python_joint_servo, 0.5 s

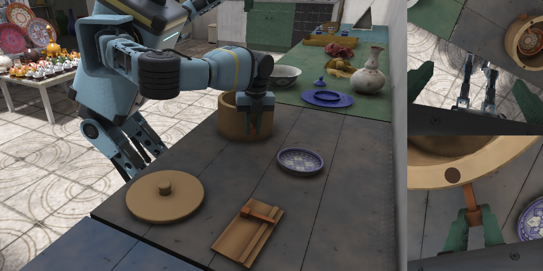R joints 118 49 -95 103 -92 86 129, 515 -259 77, 0 -1 -100, 97 25 0, 19. L joints 147 28 -76 91 -62 115 -107, 443 128 402, 0 0 -100, 0 -100 0, 110. Torso joints 386. Base. Camera 565 -1103 514, -21 85 -48, 97 24 -1
right.servo_j([2.059, 0.856, -1.650, 1.790, -1.602, 1.497, 2.254])
right.gripper.move(0.019)
left.servo_j([2.559, 0.490, -1.325, 1.591, -1.081, 2.001, -1.875])
left.gripper.move(0.110)
torso.move(0.386)
base.move(0.000, 0.000, 0.000)

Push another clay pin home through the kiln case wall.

right.servo_j([2.052, 0.796, -1.640, 1.823, -1.601, 1.499, 2.347])
right.gripper.move(0.000)
left.servo_j([2.558, 0.493, -1.325, 1.594, -1.081, 2.001, -1.875])
base.move(0.000, 0.000, 0.001)
